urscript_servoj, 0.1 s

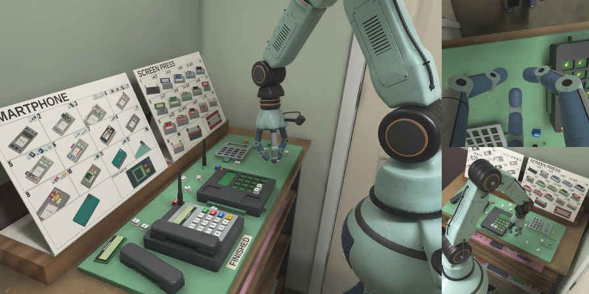R joints 30 19 122 7 43 -84, 299 -172 80, -15 11 -98, 66 75 -2, 23, tips 0 -20 147, 17 9 147, -17 10 147. Torso joints 282. Base. Camera 159 755 526, 29 -86 -41, -95 -32 2
servoj([0.5179, 0.3356, 2.1322, 0.1224, 0.7550, -1.4664])
rq_move(214)
set_thumb([0.000, -0.020, 0.147])
set_index([0.017, 0.009, 0.147])
set_middle([-0.017, 0.010, 0.147])
set_torso([0.282])
set_base([0.000, 0.000, 0.0000])

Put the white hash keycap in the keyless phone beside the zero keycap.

servoj([0.6150, 0.3532, 2.1103, 0.1080, 0.7153, -1.3143])
set_index([0.017, 0.010, 0.147])
